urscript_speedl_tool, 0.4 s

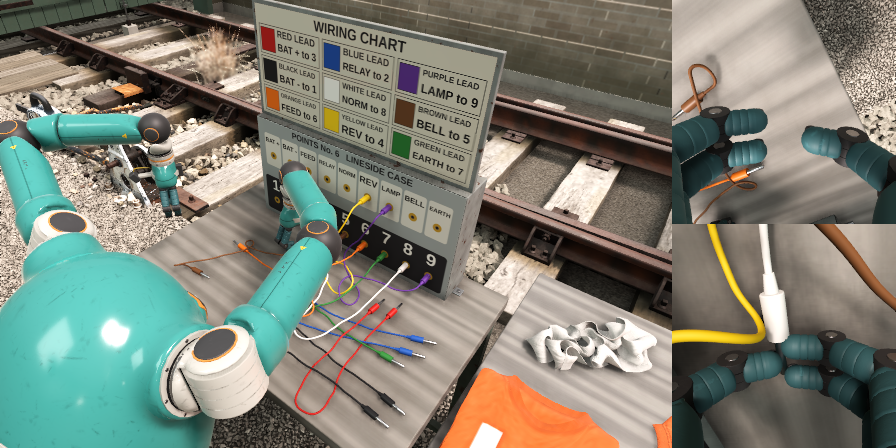R -101 854 988, -1 100 -1, -77 -1 -64, 0, tips 0 -10 129, 12 6 129, -12 8 130. L -419 731 992, -1 100 -1, -29 1 96, 22, tips 0 20 130, 12 -19 131, -12 -19 130. Base. Camera 1705, 1 62 79, 100 -1 0

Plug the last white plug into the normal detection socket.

speedl(in_tool([-0.072, 0.035, -0.003, 0.00, 0.00, 0.00]), a=5) # right
rq_move(255) # right
set_thumb([0.000, -0.010, 0.010]) # right
set_index([0.000, 0.005, 0.005]) # right
set_middle([0.000, 0.005, 0.006]) # right
speedl(in_tool([0.000, 0.000, 0.000, 0.00, 0.00, 0.00]), a=5) # left
rq_move(212) # left
set_thumb([0.000, 0.000, 0.000]) # left
set_index([0.000, 0.000, 0.000]) # left
set_middle([0.000, 0.000, 0.000]) # left
set_base([0.000, 0.000, 0.000])
